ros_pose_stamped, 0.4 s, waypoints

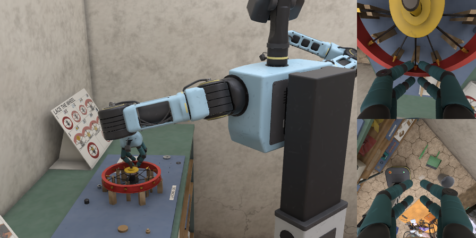R 332 -340 333, 0 0 -100, 1 -100 0, 13, tips 19 -14 131, 19 15 131, -19 15 131, -19 -14 131. L 511 249 92, 12 -20 -97, 63 77 -8, 6, tips 19 11 130, 19 -12 130, -19 -10 130, -19 10 130. Base. Camera -688 904 683, 77 -56 -30, -59 -81 -2
right_pose: {position: {x: 0.3320, y: -0.3399, z: 0.3332}, orientation: {x: -1.000, y: -0.003, z: 0.002, w: 0.000}}
right_gripper: {position: 0.0128}
right_thumb: {thumb_x: 0.0190, thumb_y: -0.0144, thumb_z: 0.1307}
right_index: {index_x: 0.0186, index_y: 0.0145, index_z: 0.1310}
right_middle: {middle_x: -0.0186, middle_y: 0.0147, middle_z: 0.1306}
right_ring: {ring_x: -0.0186, ring_y: -0.0140, ring_z: 0.1306}
left_pose: {position: {x: 0.5108, y: 0.2490, z: 0.0922}, orientation: {x: 0.328, y: 0.938, z: -0.075, w: 0.088}}
left_gripper: {position: 0.0065}
left_thumb: {thumb_x: 0.0185, thumb_y: 0.0106, thumb_z: 0.1298}
left_index: {index_x: 0.0186, index_y: -0.0121, index_z: 0.1303}
left_middle: {middle_x: -0.0186, middle_y: -0.0101, middle_z: 0.1295}
left_ring: {ring_x: -0.0186, ring_y: 0.0098, ring_z: 0.1296}
base: {forward: 0.0000, left: 0.0000, turn_left: 0.000}

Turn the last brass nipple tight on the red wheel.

right_pose: {position: {x: 0.3321, y: -0.3406, z: 0.3330}, orientation: {x: -1.000, y: -0.003, z: 0.001, w: 0.000}}
right_thumb: {thumb_x: 0.0191, thumb_y: -0.0137, thumb_z: 0.1308}
right_index: {index_x: 0.0186, index_y: 0.0141, index_z: 0.1310}
right_middle: {middle_x: -0.0186, middle_y: 0.0138, middle_z: 0.1305}
left_pose: {position: {x: 0.5047, y: 0.2371, z: 0.0868}, orientation: {x: 0.459, y: 0.828, z: 0.255, w: 0.195}}
left_gripper: {position: 0.0072}
left_thumb: {thumb_x: 0.0185, thumb_y: 0.0116, thumb_z: 0.1309}
left_index: {index_x: 0.0186, index_y: -0.0121, index_z: 0.1313}
left_middle: {middle_x: -0.0186, middle_y: -0.0115, middle_z: 0.1305}
left_ring: {ring_x: -0.0186, ring_y: 0.0113, ring_z: 0.1306}
